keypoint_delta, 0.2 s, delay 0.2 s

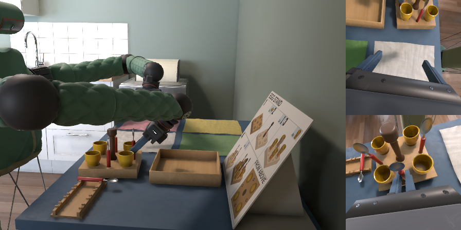R -122 352 1044, -70 72 4, 6 0 100, 11. L -110 300 1294, -14 82 -56, -97 0 25, 109. Base. Camera 419, 0 22 98, 100 -2 0

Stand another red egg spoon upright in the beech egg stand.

R499508500501500505501500496 L500500500500500500500500500 B500500500
